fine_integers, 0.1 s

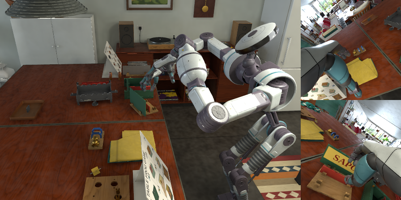R 698 -391 230, 28 11 -95, 89 35 30, 48, tips 21 24 153, 33 92 154, 9 92 154. L 682 32 479, 0 0 -100, -100 0 0, 119, tips 22 14 152, 30 -130 154, 6 -130 154. Base. Camera 941 1367 1069, -13 -88 -47, -99 14 1
69794,-39062,22975,16622,24319,3795,4819,2119,2361,15323,3342,9210,15438,935,9229,15417,68170,3155,47874,-22189,22199,22,11900,2151,1358,15193,2991,-12964,15358,582,-13018,15446,0,0,0

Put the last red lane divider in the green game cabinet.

70086,-38938,22276,16612,24324,3803,4701,2119,2561,15323,3341,9215,15435,933,9234,15413,68154,3165,47875,-22190,22200,18,11900,2151,1358,15193,2991,-12964,15358,582,-13018,15446,-2,1,0
